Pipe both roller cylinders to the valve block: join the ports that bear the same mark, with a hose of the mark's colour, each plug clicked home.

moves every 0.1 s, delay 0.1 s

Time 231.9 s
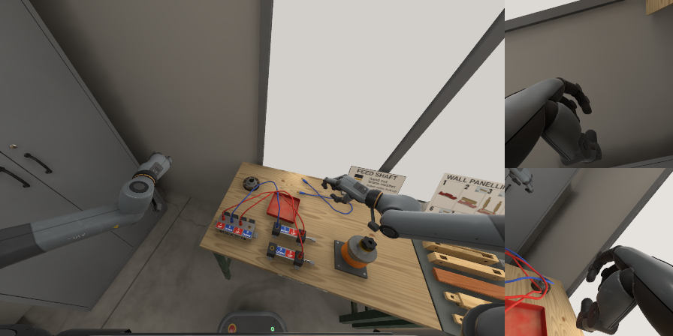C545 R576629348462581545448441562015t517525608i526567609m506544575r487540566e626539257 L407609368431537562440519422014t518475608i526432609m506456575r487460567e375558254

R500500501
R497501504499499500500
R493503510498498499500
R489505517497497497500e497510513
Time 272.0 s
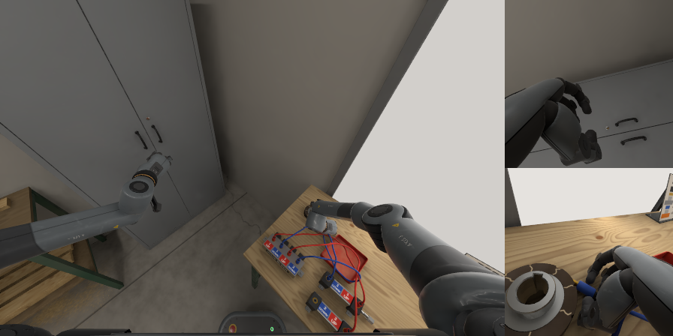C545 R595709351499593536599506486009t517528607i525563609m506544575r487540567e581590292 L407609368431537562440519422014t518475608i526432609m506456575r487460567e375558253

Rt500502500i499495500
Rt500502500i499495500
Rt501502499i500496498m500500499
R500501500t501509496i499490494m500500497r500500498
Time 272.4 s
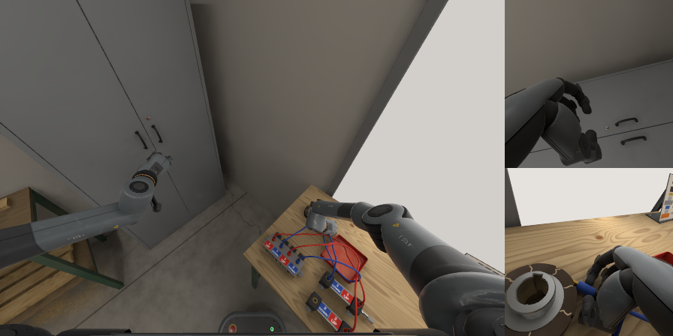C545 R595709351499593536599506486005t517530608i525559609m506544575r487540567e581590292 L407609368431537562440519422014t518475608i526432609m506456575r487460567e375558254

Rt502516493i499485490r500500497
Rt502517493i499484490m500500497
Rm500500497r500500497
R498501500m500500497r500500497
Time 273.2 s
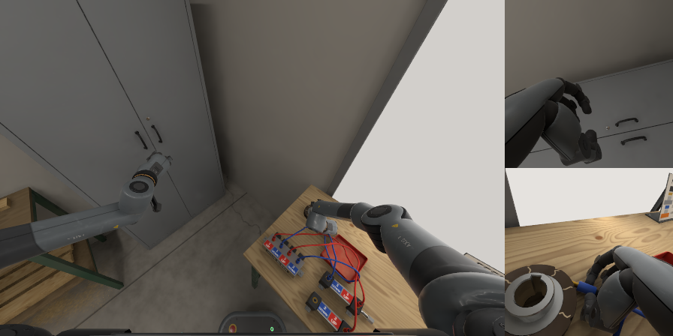C545 R595709351500593536599506486001t516533606i525558609m506544568r487540561e581590292 L407609368431537562440519422014t518475608i526432609m506456575r487460567e375558254

hold
R497501500m500500497r500501498
hold
hold
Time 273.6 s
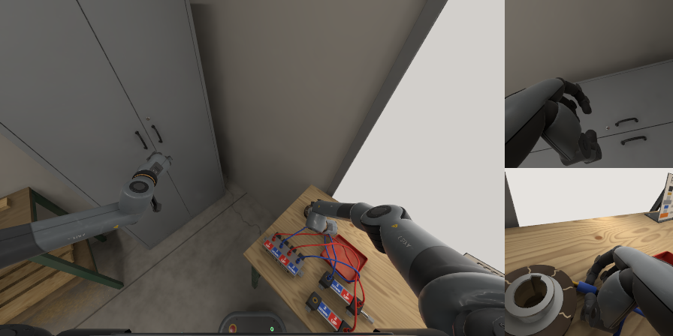C545 R595709351500593536599506485001t516533606i525558609m506544565r487540558e581590292 L407609368431537562440519422014t518475608i526432609m506456575r487460567e375558254

Rm500501499r500501499
hold
R500498500500500500500
R501492501500499500500
R505485504
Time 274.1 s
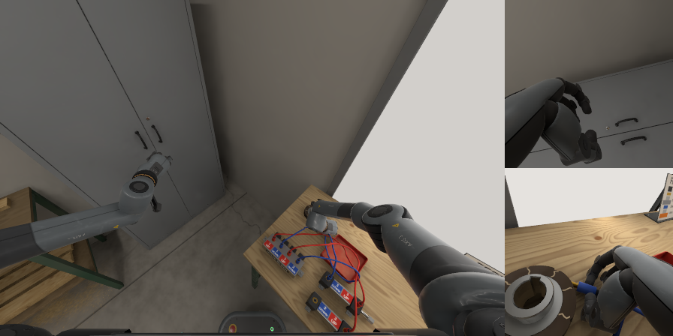C545 R596708351500593536599506485001t516534606i525558609m506545564r487542557e581590292 L407609368431537562440519422014t518475608i526432609m506456575r487460567e375558254

R518477510
R532472514t505515493i499483489r500501500
R542475511
R546481504500502500500
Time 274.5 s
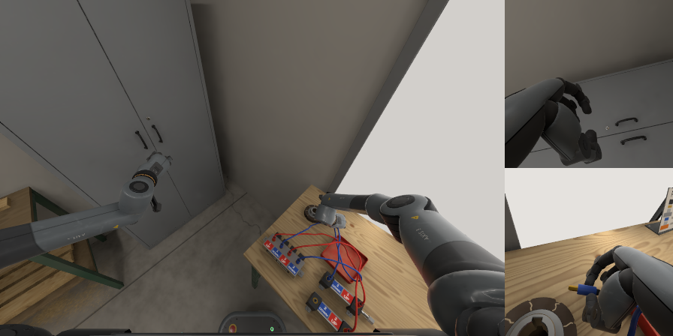C545 R606699355500593536599506486000t514534606i525556609m506545564r486542557e589582293 L407609368431538562440519422014t518475608i526432609m506456575r487460567e376558253

R548483491500510500500
R543485481500515500500
R531489479500514500500
R519492483500511500500
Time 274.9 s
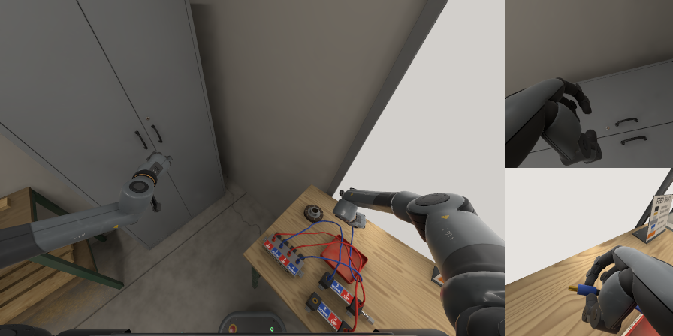C545 R625692350506593536596506471000t514534606i525556609m506545564r486543557e598576290 L406609368431537562440519422014t518475608i526432609m506456575r487460567e375558253

R509496491500506500500 L499500500
hold
hold
hold
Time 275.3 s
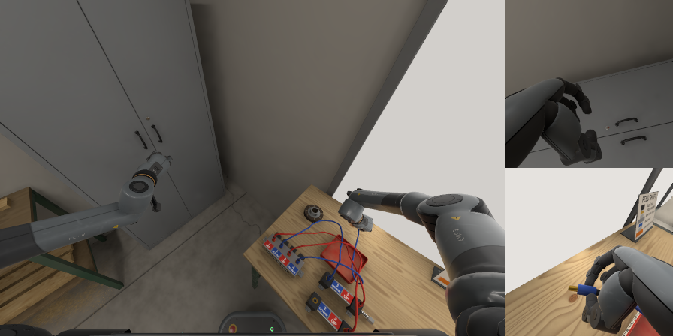C545 R629690347508593536593506464000t514534606i525556609m506545564r486543557e602574288 L407609368431538562440519422014t518475608i526432609m506456575r487460567e375558253

R508496489500507500500
R517491478500515500500
R521486468500522500500
R521483463500526500500
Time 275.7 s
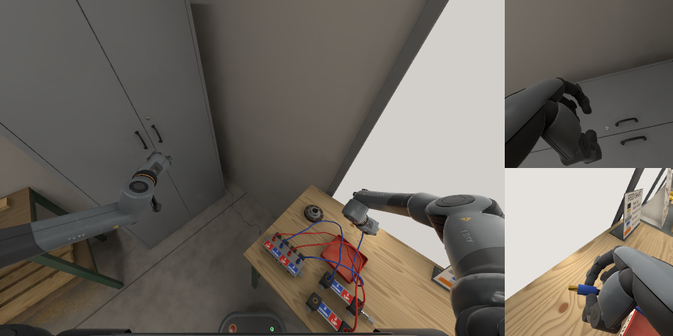C545 R633688341513593534586506450000t514534606i525556609m506545564r486543557e604572287 L407609368431538562440519422014t518475608i526432609m506456575r487460567e375558253

R519480461499528500500
R515478461497529501500
R510477462495529503500
R508477463494528506500
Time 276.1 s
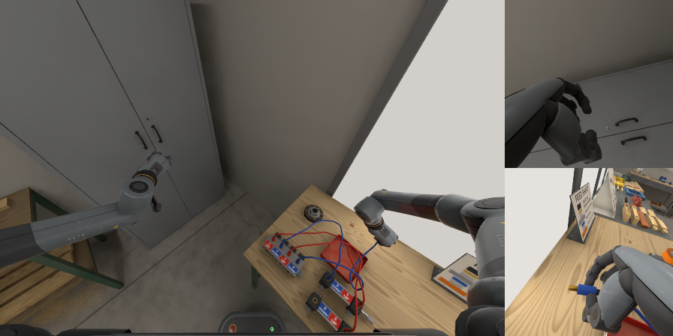C545 R641679323525594523558505419000t514534606i525556609m506545564r486543557e612566281 L406608368431537562440519422014t518475608i526432609m506456575r487460567e375558253

R506478466493527508500
R503478469493527510500
R500479473493527511500
R498480477494526512500
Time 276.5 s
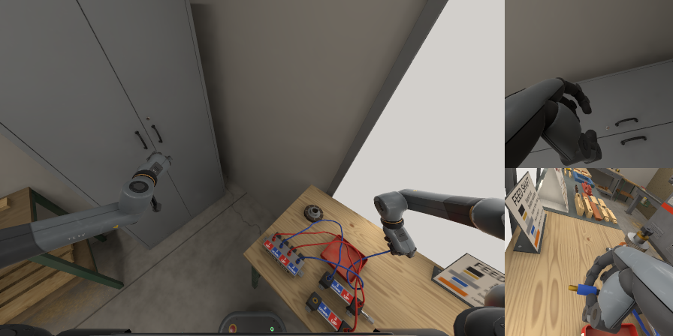C545 R642670308519598505520501402000t514534606i525556609m506545564r486543557e618560274 L406608368431537562440519422014t518475608i526432609m506456575r487460567e375558253

R495482481495526514500
R493483484496526514500
R490484486498526515500
R487485488500525515500
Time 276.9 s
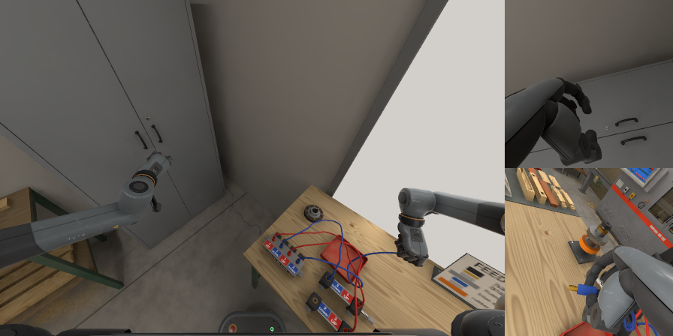C545 R639662300499600495482495402000t514534606i525556609m506545564r486543557e622559268 L406609368431538562440519422014t518475608i526432609m506456575r487460567e375558253

R484485489501525515500
R481485489502525516500
R477485488504525516500
R475486488506524515500
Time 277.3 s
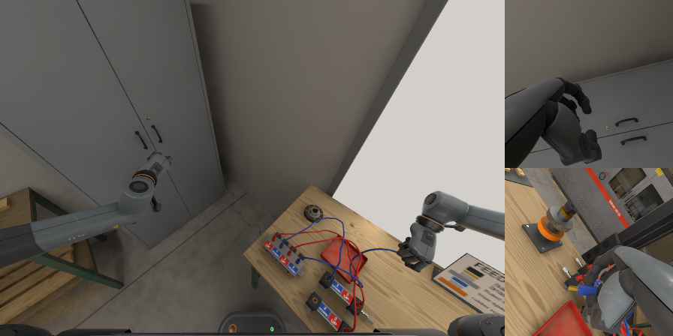C545 R631655296475597502448489415000t514534606i525556609m506545564r486543557e625557259 L406609368431537562440519422014t518475608i526432609m506456575r487460567e375558253

R473487486507524515500
R472488485508525515500
R471489485510525514500
R470490485511524513500
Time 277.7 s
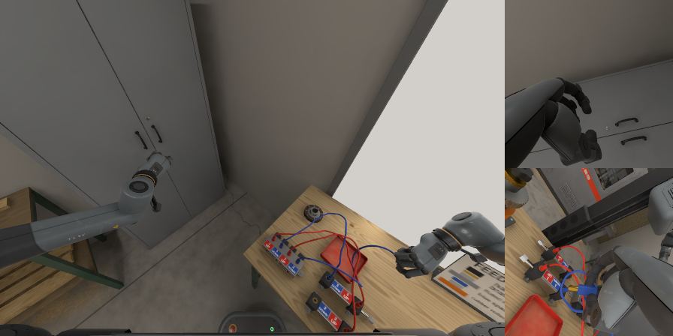C545 R618649291460588524424483438000t514534606i525556609m506545564r486543557e629549246 L406608368431537562440519422014t518475608i526432609m506456575r487460567e375558253

R468492485513524512500
R468495485514524511500
R468498486514524510500
R467501487515525508500
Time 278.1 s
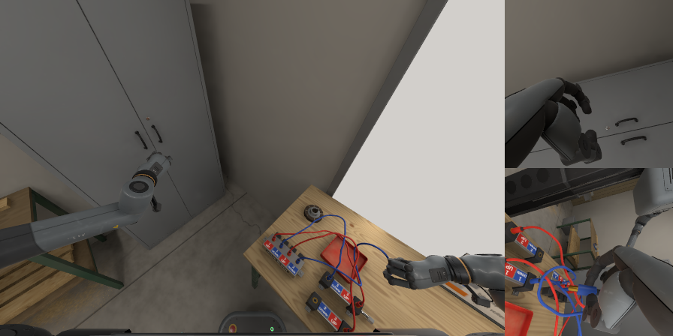C545 R605646286460574555409478464000t514534606i525556609m506545564r486543557e628537237 L406608368431537562440519422014t518475608i526432609m506456575r487460567e375558254

R466505488515525506500
R464509489516525505500
R461513491516524504500
R459517492516525502500e505537499
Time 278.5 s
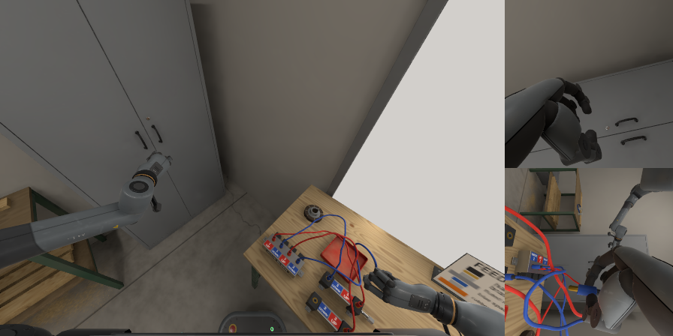C545 R591648282480555581404474494000t514534606i525556609m506545564r486543557e628536234 L407609368431537562440519422014t518475608i526432609m506456575r487460567e375558254

R455522490514526500500e502554499
R452527488512525499500e497567495
R453536484507520498500
R457541484502513498500
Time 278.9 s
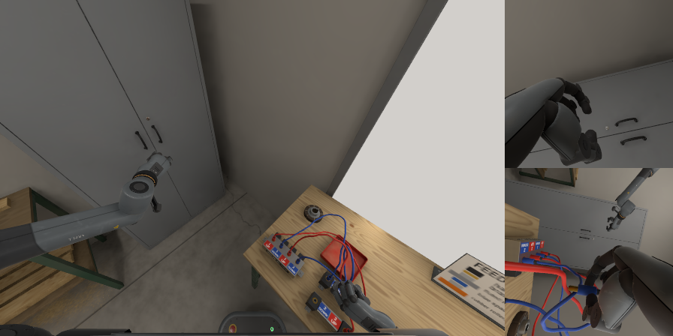C545 R572658278512538592407471524000t514534606i525556609m506545564r486543557e629559233 L406609367431538562440519422014t518475608i526432609m506456575r487460567e375558253

R469538487500506499500
R483531493
R494518497
R499506499
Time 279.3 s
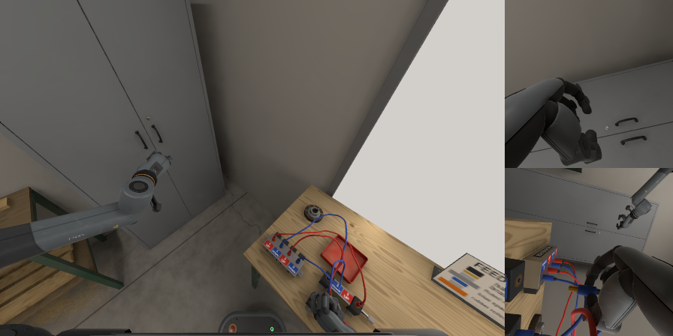C545 R561673274521537591409472532000t514534606i525556609m506545564r486543557e622582229 L407608368431538562440519422014t518475608i526432609m506456575r487460567e375558254

R500501500
hold
hold
hold
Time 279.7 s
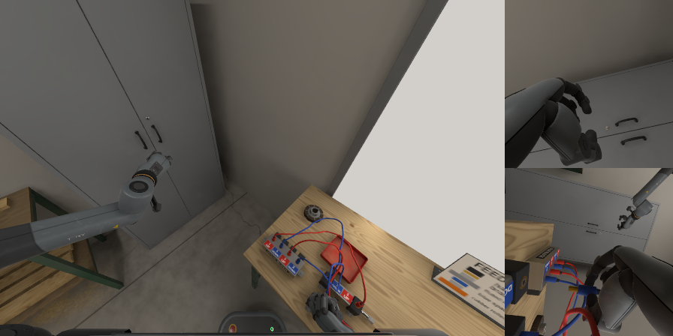C545 R561674274520537591409473532000t514534606i525556609m506545564r486543557e621583229 L406608368431537562440519422014t518475608i526432609m506456575r487460567e375558253

hold
hold
hold
hold
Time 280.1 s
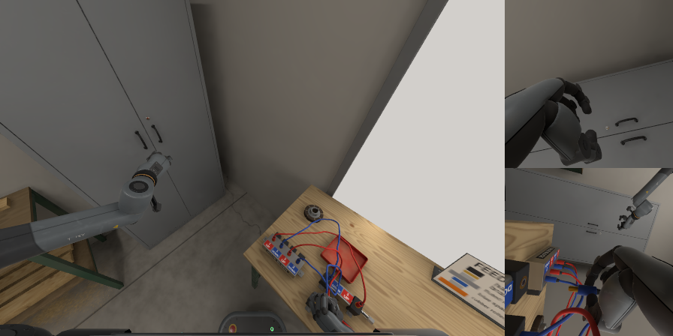C545 R561674274520537590409473532000t514534606i525556609m506545564r486543557e621583229 L406608368431538562440519422014t518475608i526432609m506456575r487460567e375558253

hold
hold
hold
hold
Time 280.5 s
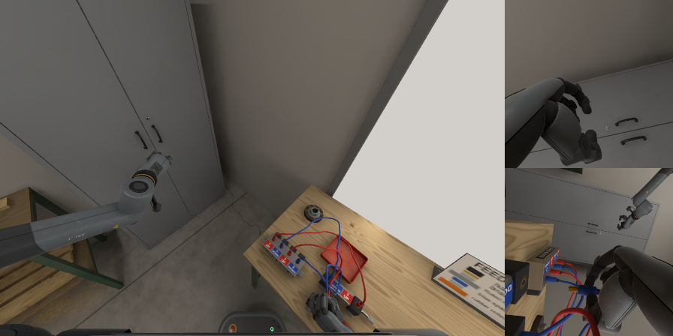C545 R561674274520537591409473532000t514534606i525556609m506545564r486543557e621583229 L407608368431538562440519422014t518475608i526432609m506456575r487460567e375558253

R500500500500506500500
R500500500500512500500
R499500499500517500500e491514493
R499499500500520500500
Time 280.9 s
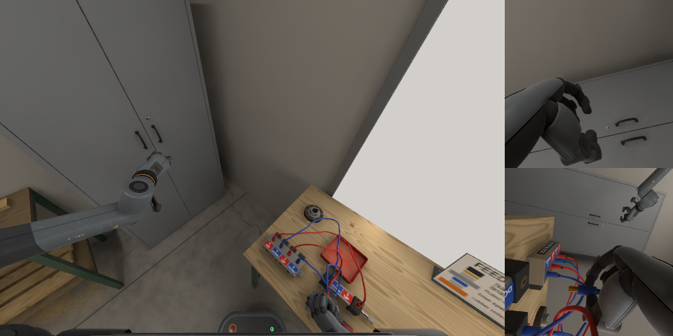C545 R561674274531538587414473542000t514534606i525556609m506545564r486543557e620585227 L406608368431537562440519422014t518475608i526432609m506456575r487460567e375558253

R499500500500522500500
R500500501500522500500
R500500501500518500500
R499500500500513500500
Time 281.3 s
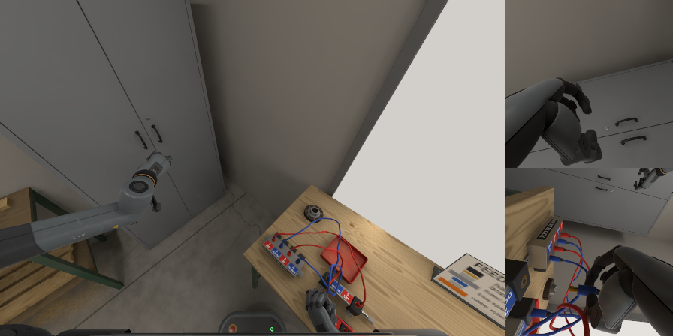C545 R562674273556538574431472567000t514534606i525556609m506545564r486543557e615593223 L406609368431538562440519422014t518475608i526432609m506456575r487460567e375558254

R500500500500507500500
hold
hold
hold
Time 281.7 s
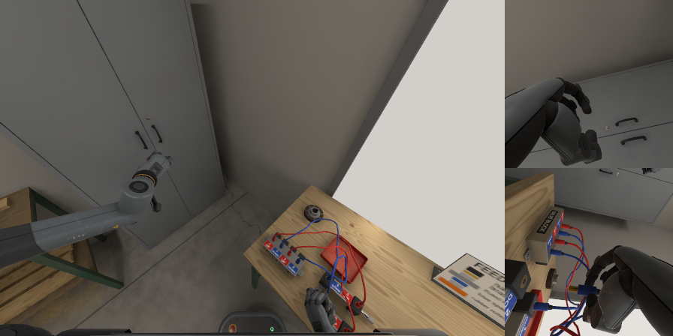C545 R562674273563538568437473573000t514534606i525556609m506545564r486543557e612596221 L407609368431538562440519422014t518475608i526432609m506456575r487460567e375558254

hold
hold
hold
R500504500499500501500
R500509500497500503500
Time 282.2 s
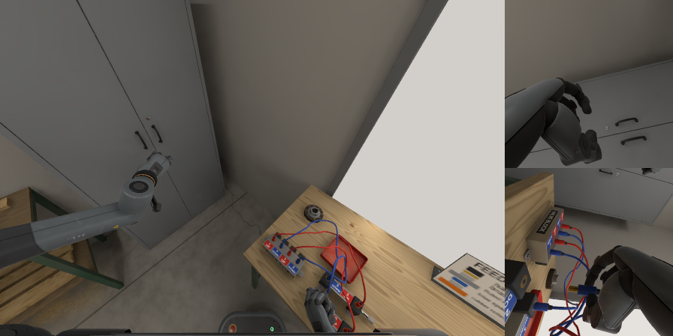C545 R562674273563538568437472573000t514534606i525556609m506545564r486543557e612596221 L407609368431538562440519422014t518475608i526432609m506456575r487460567e375558254

R501515501496500504500
R502519500496500504500
R501520500497500503500e495507505
R500519500498500502500
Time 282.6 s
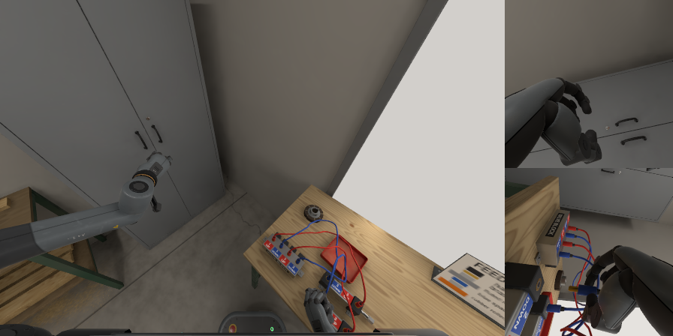C545 R563680273561544566439473574000t514534606i525556609m506545564r486543557e611597221 L406609368431538562440519422014t518475608i526432609m506456575r487460567e375558253

R500516500
R501512500
R500506500
hold
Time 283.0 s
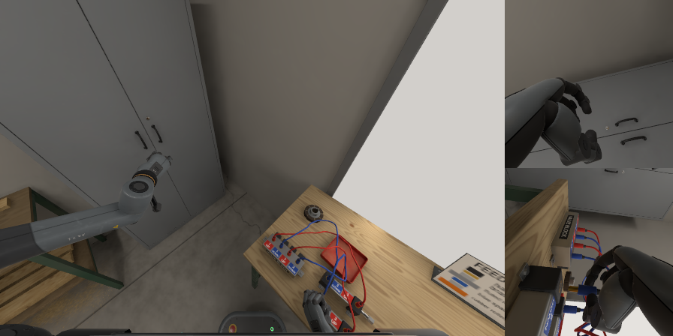C545 R563687273560546565439473575000t514534606i525556609m506545564r486543557e608600222 L407609368431538562440519422014t518475608i526432609m506456575r487460567e375558253

hold
hold
R500502499t506514494i499484490
R499504499i499485491
R499505499t506513495
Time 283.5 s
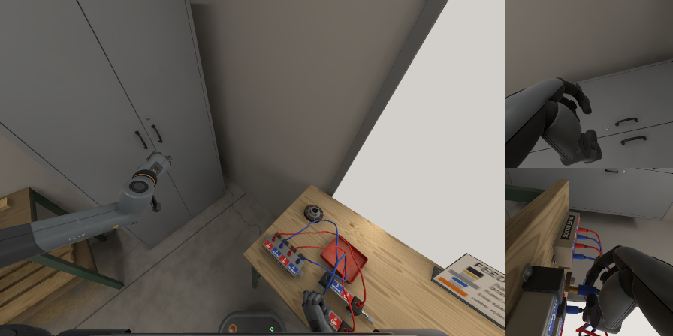C545 R563688273560546565439473575000t514534606i525556609m506545564r486543557e608601222 L406609368431537562440519422014t518475608i526432609m506456575r487460567e375558253

R499505500
R500504500
R500503500
R500502498
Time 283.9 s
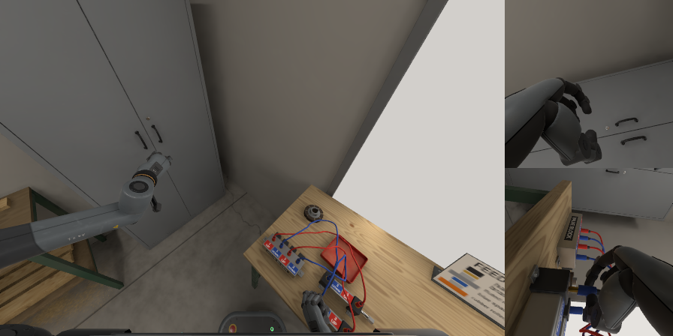C545 R562690273560546565439473575000t513534606i525556610m506545564r486543557e606602222 L407608368431537562440519422014t518475608i526432609m506456575r487460567e375558254

R500502497
R500503496
R500503496
R500504498
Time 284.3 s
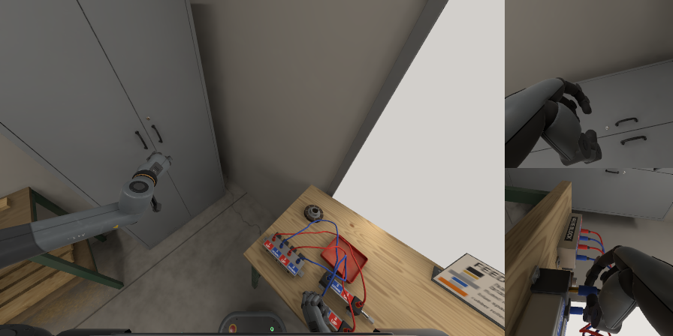C545 R562690273560546565439473575000t513534606i525556610m506545564r486543557e606602222 L407609368431538562440519422014t518475608i526432609m506456575r487460567e375558254

R500505499
hold
R501500500500500500500
hold
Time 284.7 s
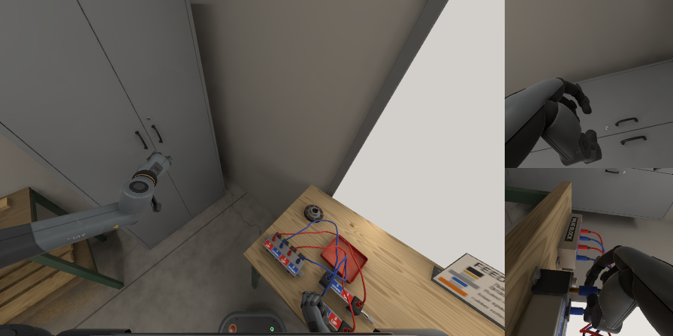C545 R562690273560546566439473575000t512534606i525556610m506545564r486543557e606602222 L407609368431538562440519422014t518475608i526432609m506456575r487460567e375558254

hold
hold
hold
hold
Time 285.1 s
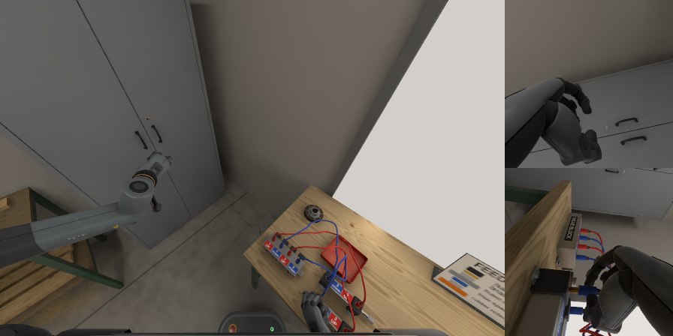C545 R562690273560546565439473575000t513534606i525556610m506545564r486543557e606602222 L407609368431538562440519422014t518475608i526432609m506456575r487460567e375558253

R500497500499500500500
R500494500
R501495502
R501497503
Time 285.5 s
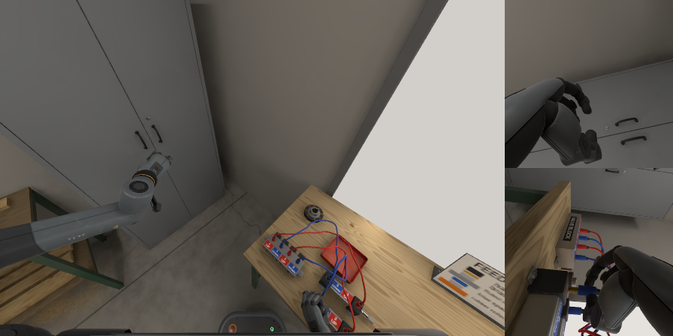C545 R562689273560547565440473575000t513534606i525556610m506545564r486543557e607601222 L406608368431537562440519422014t518475608i526432609m506456575r487460567e375558253

R500498503
hold
hold
hold
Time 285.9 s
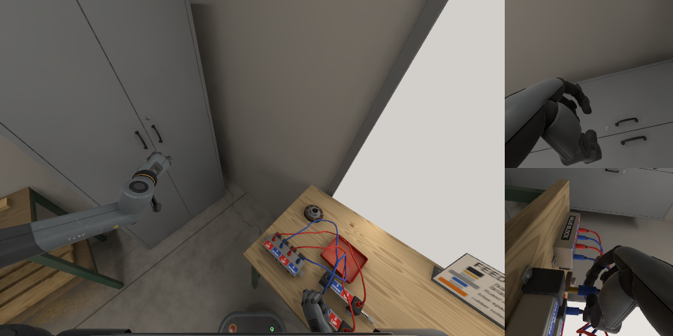C545 R562688274560547565439473575000t513534606i525556610m506545564r486543557e607601222 L406608368431537562440519422014t518475608i526432609m506456575r487460567e375558253

R501501500
R501502501
R501503501
R500504501
R500504500
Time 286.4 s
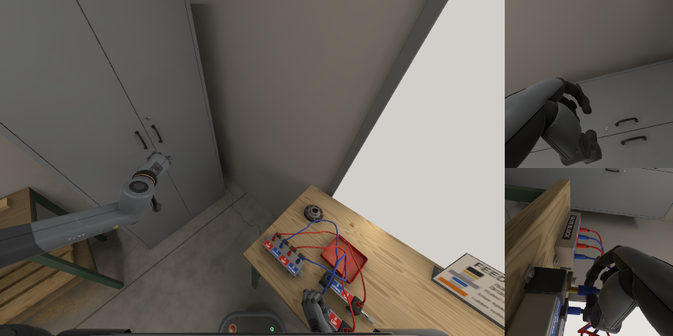C545 R563689274560547565439473575000t513534606i525556610m506545564r486543557e607601222 L406608368431537562440519422014t518475608i526432609m506456575r487460567e375558253

R500504500
R500503499
R499502498
R499501497
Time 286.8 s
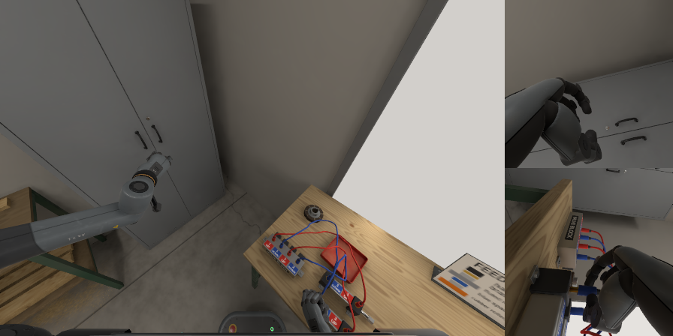C545 R562691274560547565439473575000t513534606i525556610m506545564r486543557e606602222 L406608368431537562440519422014t518475608i526432609m506456575r487460567e375558254

R500501496
R500501497
R500501499
R501502499
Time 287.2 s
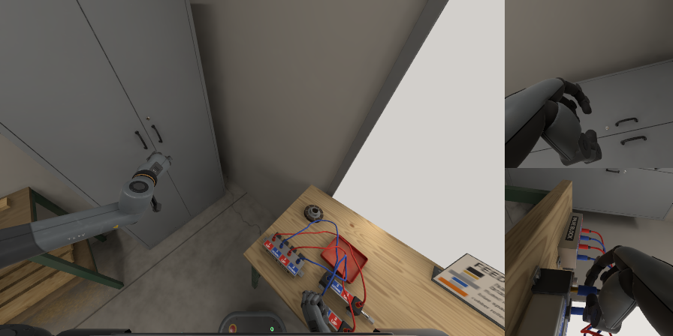C545 R562691273560546565440473575000t513534606i525556610m506545564r486543557e606602221 L407609368431538562440519422014t518475608i526432609m506456575r487460567e375558253

R501502497
R500502497
R500503499499500500500
hold
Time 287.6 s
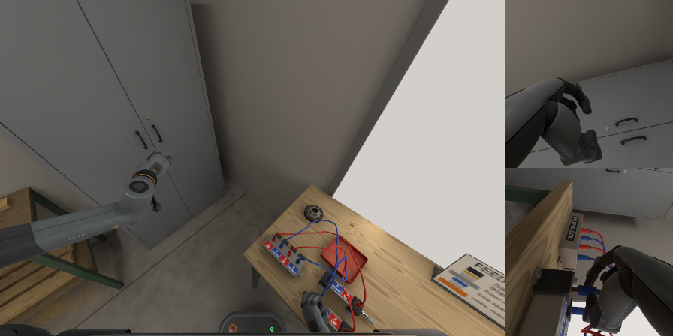C545 R562691273560546565440473575000t514534606i525557610m506545564r486543557e606602221 L407609368431538562440519422014t518475608i526432609m506456575r487460567e375558253

hold
hold
R501502499i499485491
Rt506512495i499486491
hold
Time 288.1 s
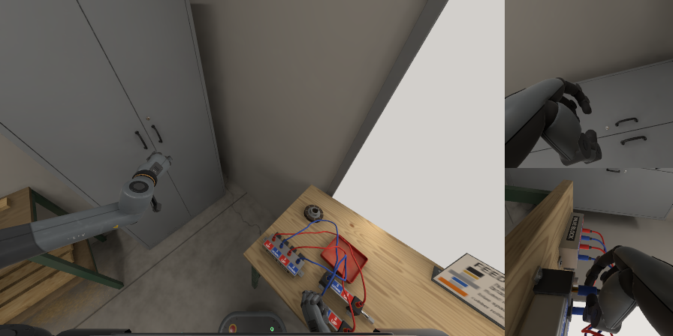C545 R562691273560547565440473575000t513534606i525556610m506545564r486543557e606603222 L407609368431538562440519422014t518475608i526432609m506456575r487460567e375558253

hold
R501503498
Rt505511496i499486492
R501502499
